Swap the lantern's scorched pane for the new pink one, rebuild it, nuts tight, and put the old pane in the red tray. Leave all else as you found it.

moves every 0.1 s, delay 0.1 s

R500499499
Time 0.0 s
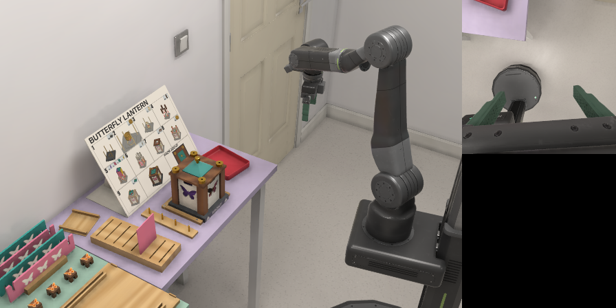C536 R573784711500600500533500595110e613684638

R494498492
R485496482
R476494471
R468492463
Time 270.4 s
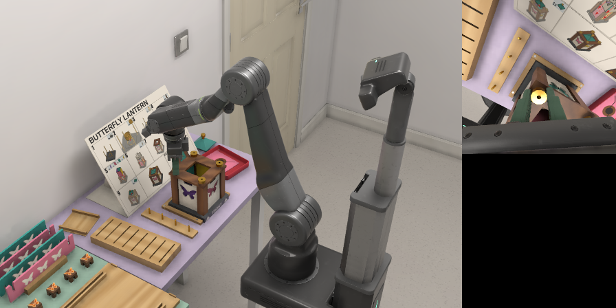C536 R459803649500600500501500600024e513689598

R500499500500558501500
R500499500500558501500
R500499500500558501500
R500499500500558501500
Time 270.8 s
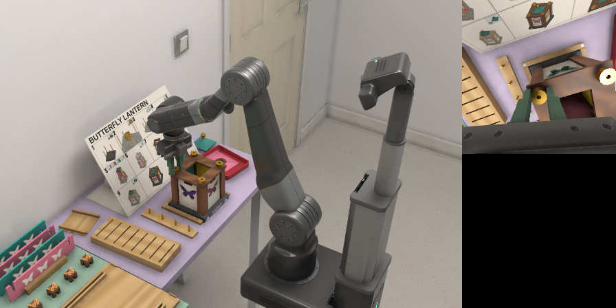C536 R459803649500600500578500562024e513689597

R500499500500558501500
R500499500500558501500
R500499500500558501500
R501499500500557501500
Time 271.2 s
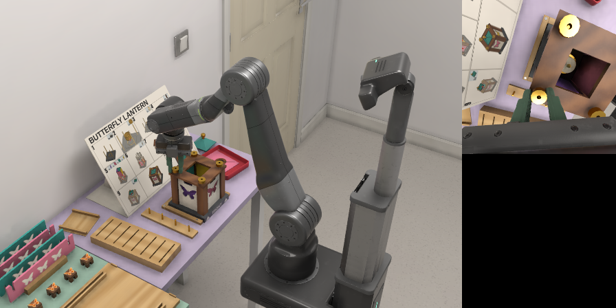C536 R459803649500600500598500478024e513689597

R501499500500557501500
R501499500500558501500
R501499500500558500500
R501499500500558500500
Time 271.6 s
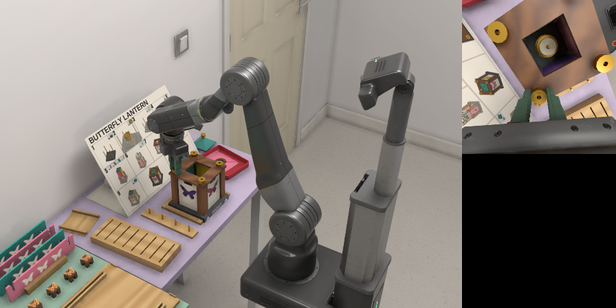C536 R459803649500600500545500411024e513689598

R501499500500554500510
R501499500500533500500
R501499500500512500500
hold
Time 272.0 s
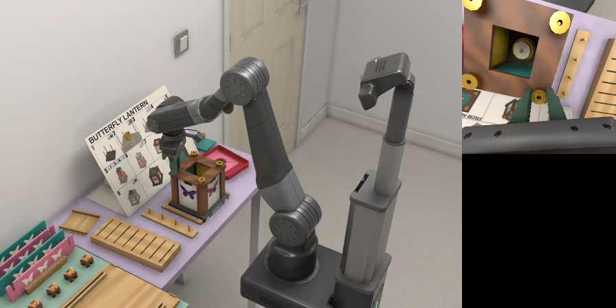C536 R459803649500600500475500403024e513689598

hold
hold
R501500499500495500500
R501500499500475500500
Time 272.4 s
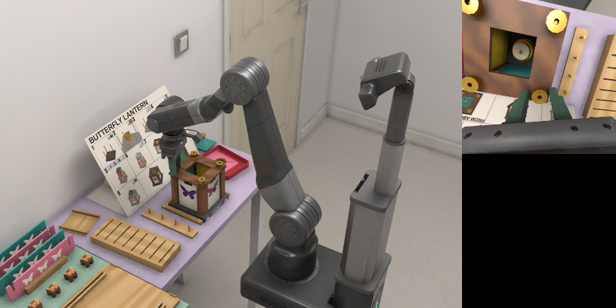C536 R459803649500600500473500404034e513689598

R501499499500453500500
R501499499501444500500
R501499499501442500500
R501499499500442500500
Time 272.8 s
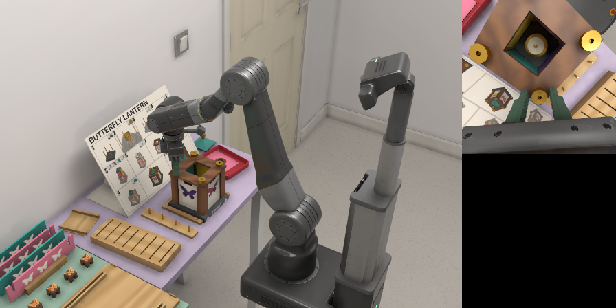C536 R459803649500600501531500405034e513689597

R500499500500442500500
R500499500500442500500
R501499500500442500500
R501499500500442500500
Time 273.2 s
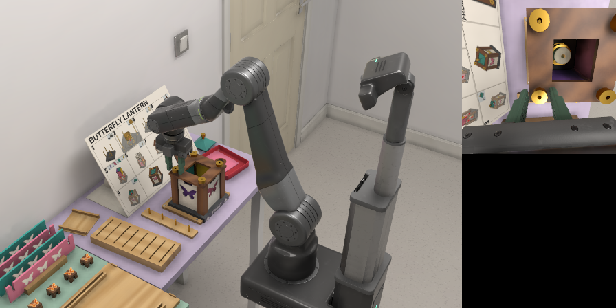C536 R459803649500600501594500465034e513689597

R501499499500442500500
R501499499500442500500
R501499499500446500466
R501500499501466500500
